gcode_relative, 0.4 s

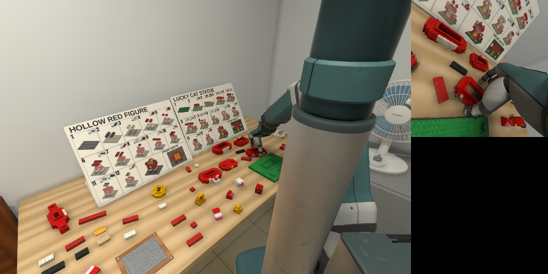R 622 52 25, 3 -12 -99, 97 23 0, 47, tips 16 4 125, 15 89 126, 6 44 74. Base. Camera -198 259 533, 88 4 -47, 3 -100 -3

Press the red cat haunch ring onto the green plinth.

G91 G1 X0.2 Y0.2 Z-3.8 A-0.2 B0.0 C-0.1 S41.1
M100 (thumb) 0.1 3.5 0.0
M100 (index) -0.4 -4.6 0.0
